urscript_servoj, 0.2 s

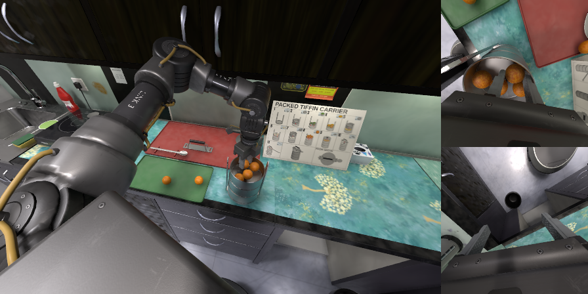R joints -4 132 -6 119 -58 31 128, 355 -523 327, 0 0 -100, 0 100 0, 110. L joints 105 22 -117 99 -67 10 59, 536 188 154, 0 0 -100, 96 -27 0, 39. Torso joints 798. Base. Head 33 44. Camera 120 44 658, 61 39 -69, 54 -84 0
servoj([-0.0778, 2.3102, -0.0991, 2.0832, -1.0053, 0.5377, 2.2347]) # right
rq_move(0) # right
servoj([1.8318, 0.3911, -2.0465, 1.7219, -1.1656, 0.1829, 1.0352]) # left
rq_move(165) # left
set_torso([0.798])
set_base([0.000, 0.000, 0.0000])
set_head([0.5704, 0.7680])

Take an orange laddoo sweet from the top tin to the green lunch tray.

servoj([1.8585, 0.3965, -2.0328, 1.7388, -1.1847, 0.2043, 1.0452]) # left
rq_move(179) # left
set_base([0.000, 0.000, -0.0001])
